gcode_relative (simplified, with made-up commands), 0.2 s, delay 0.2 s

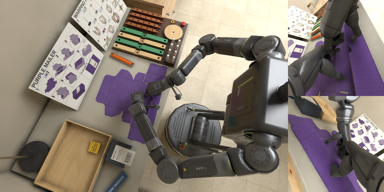R 455 3 41, 19 12 -97, 83 51 22, 26, tips 16 18 106, 17 75 107, 6 43 74, -10 41 66, -22 39 59. L 508 44 16, -1 0 -100, -36 93 0, 58, tips 16 4 125, 14 -95 127, 6 -45 65, -10 -43 58, -22 -41 52. Base. Camera 400 316 999, 9 -30 -95, -95 -30 0

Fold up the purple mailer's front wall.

T1 G91 G1 X-24.2 Y-11.3 Z12.1 A-0.2 B-0.1 C4.6 S27.5
T2 G91 G1 X1.1 Y-0.2 Z-0.7 A0.0 B0.0 C0.0 S43.4
T2 M100 (thumb) 0.3 1.6 0.2
T2 M100 (index) -0.3 -1.4 0.2
T2 M100 (middle) 0.0 -0.1 -0.9
